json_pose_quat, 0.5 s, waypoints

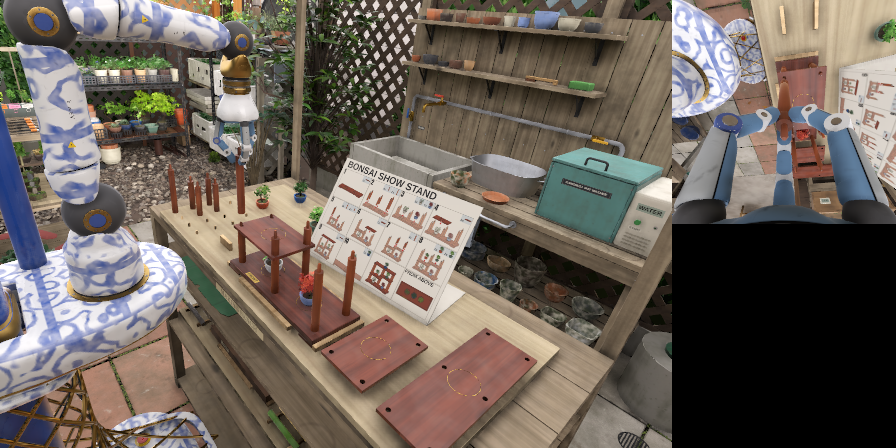R 370 -21 329, 0 0 -100, 79 -61 0, 13, tips 0 -14 145, 13 7 145, -12 7 145. Base. Camera -54 -847 640, 60 66 -46, 77 -64 8
{"arm": {"position": [0.370, -0.021, 0.329], "rotation": [0.001, 0.897, 0.442, 0.001], "gripper": 0.013, "thumb": [0.000, -0.014, 0.145], "index": [0.013, 0.007, 0.145], "middle": [-0.012, 0.007, 0.145]}, "base": [0.000, 0.000, 0.000]}

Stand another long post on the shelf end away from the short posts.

{"arm": {"position": [0.370, -0.021, 0.295], "rotation": [0.005, 0.897, 0.441, 0.001], "gripper": 0.000, "thumb": [0.000, 0.000, 0.138], "index": [-0.005, -0.003, 0.134], "middle": [0.005, -0.003, 0.134]}}
